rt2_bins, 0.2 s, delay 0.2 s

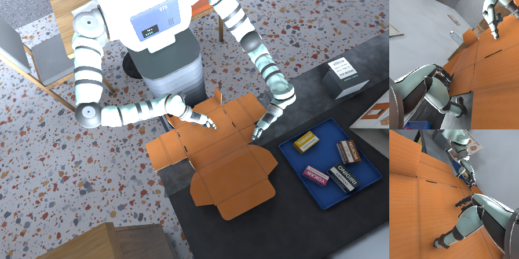R 459 -8 795, 10 10 -99, 72 68 14, 59, tips 15 -9 103, 13 89 103, 5 37 62. L 611 156 798, 22 -42 -88, -41 78 -47, 28, tips 13 -11 90, 13 -68 91, 5 -37 62. Base. Camera 829 -126 1682, -39 7 -92, 45 88 -12

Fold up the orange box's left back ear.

0 127 129 124 118 140 126 79 128 128 128 128 128 128 128 128 128 128 125 134 131 129 127 166 128 128 128 128 128 128 128 128 128 128 128 128
